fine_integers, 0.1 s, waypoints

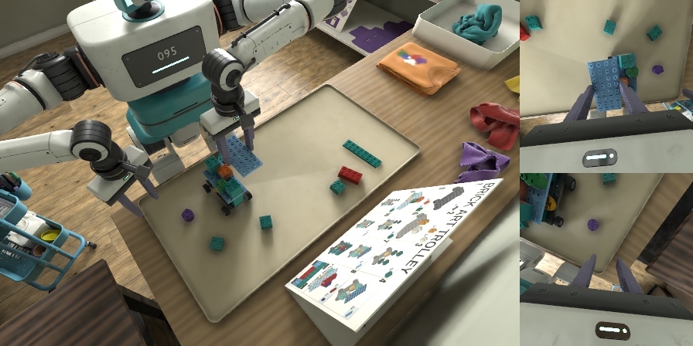R 341 -229 104, -1 0 -100, 41 -91 -1, 48. L 381 37 158, 0 0 -100, 7 -100 0, 63. Base. Camera 804 -149 761, -47 27 -84, 56 83 -5
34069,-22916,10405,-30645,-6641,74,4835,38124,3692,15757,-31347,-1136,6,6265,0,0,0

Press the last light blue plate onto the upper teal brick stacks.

34051,-23629,9407,-30667,-6830,14,4835,38362,3061,15141,-31398,-1128,-39,5273,0,4,-1
